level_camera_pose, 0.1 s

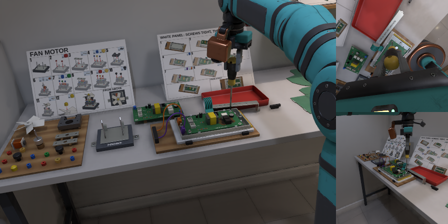R 194 346 887, 1 100 3, 85 0 -53, 31. Camera 566, -4 50 87, 100 8 0
R549586472501600503585500447031

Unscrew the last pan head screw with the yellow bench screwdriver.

R548586472502600502551500414000
